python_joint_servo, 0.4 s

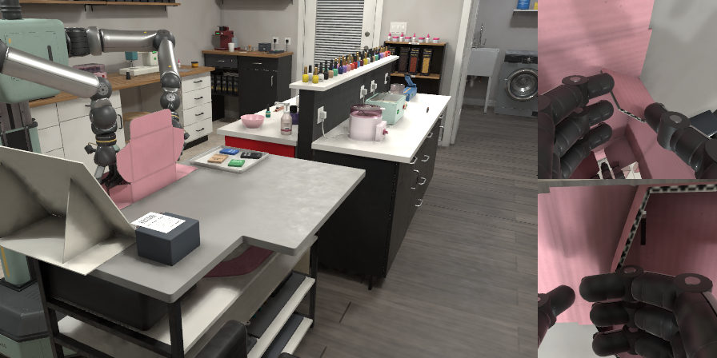R joints 95 21 -116 87 -66 6 64, 558 -121 46, 0 0 -100, -3 100 0, 17, tips 0 -51 142, 23 -18 115, 0 -17 120, -23 -19 116. L joints 93 53 -123 107 -21 -4 -49, 582 159 66, 38 -51 -77, 90 1 44, 24, tips 0 23 144, 23 -19 146, 0 -19 146, -23 -19 146. Torso joints 735. Base. Camera 1583 -1079 588, -41 84 -36, 90 44 1
right.servo_j([1.660, 0.372, -2.023, 1.517, -1.152, 0.103, 1.114])
right.gripper.move(0.017)
right.move_thumb(0.000, -0.051, 0.142)
right.move_index(0.023, -0.018, 0.115)
right.move_middle(0.000, -0.017, 0.120)
right.move_ring(-0.023, -0.019, 0.116)
left.servo_j([1.631, 0.933, -2.141, 1.862, -0.368, -0.064, -0.857])
left.gripper.move(0.024)
left.move_thumb(0.000, 0.023, 0.144)
left.move_index(0.023, -0.019, 0.146)
left.move_middle(0.000, -0.019, 0.146)
left.move_ring(-0.023, -0.019, 0.146)
torso.move(0.735)
base.move(0.000, 0.000, 0.000)

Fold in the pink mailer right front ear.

right.servo_j([1.646, 0.369, -2.030, 1.511, -1.143, 0.098, 1.110])
right.gripper.move(0.016)
right.move_thumb(0.000, -0.052, 0.142)
right.move_index(0.023, -0.017, 0.119)
right.move_ring(-0.023, -0.014, 0.122)
left.servo_j([1.631, 0.807, -2.151, 1.879, -0.501, -0.205, -0.689])
left.gripper.move(0.026)
left.move_thumb(0.000, 0.023, 0.145)
left.move_index(0.023, -0.021, 0.147)
left.move_middle(0.000, -0.021, 0.147)
left.move_ring(-0.023, -0.021, 0.147)
